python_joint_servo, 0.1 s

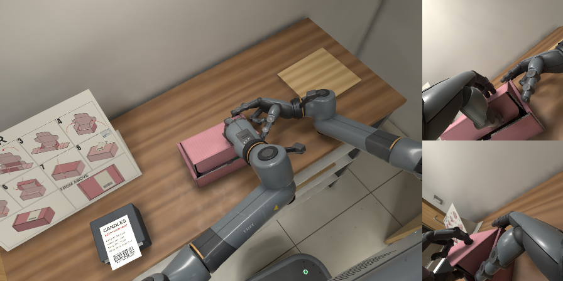R joints 19 21 -28 51 -51 55 153, 560 -50 80, -27 95 -15, 96 25 -12, 96, tips 17 -12 122, 29 105 124, 6 106 124, -13 40 66. L joints 26 30 -69 107 -21 -79 87, 514 6 111, 31 1 -95, -95 -6 -31, 48, tips 17 -15 124, 26 -78 125, 6 -80 124, -13 -40 67. Torso joints 762. Base. Camera 158 202 858, 46 -15 -88, -43 -90 -7
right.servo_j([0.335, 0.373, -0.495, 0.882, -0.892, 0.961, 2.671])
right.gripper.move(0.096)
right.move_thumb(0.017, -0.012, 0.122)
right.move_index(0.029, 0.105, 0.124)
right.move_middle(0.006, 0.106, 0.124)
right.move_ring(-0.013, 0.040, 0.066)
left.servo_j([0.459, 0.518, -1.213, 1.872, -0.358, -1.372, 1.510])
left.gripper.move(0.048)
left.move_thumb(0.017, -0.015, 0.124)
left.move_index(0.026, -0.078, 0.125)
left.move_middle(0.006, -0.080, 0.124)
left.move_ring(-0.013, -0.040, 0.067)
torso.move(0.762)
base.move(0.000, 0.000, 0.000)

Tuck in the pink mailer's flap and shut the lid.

right.servo_j([0.341, 0.370, -0.498, 0.873, -0.892, 0.967, 2.672])
right.gripper.move(0.086)
right.move_thumb(0.017, 0.000, 0.123)
right.move_index(0.028, 0.094, 0.125)
right.move_middle(0.006, 0.105, 0.124)
left.servo_j([0.473, 0.525, -1.175, 1.875, -0.217, -1.350, 1.430])
left.gripper.move(0.033)
left.move_thumb(0.018, -0.020, 0.123)
left.move_middle(0.006, -0.075, 0.124)
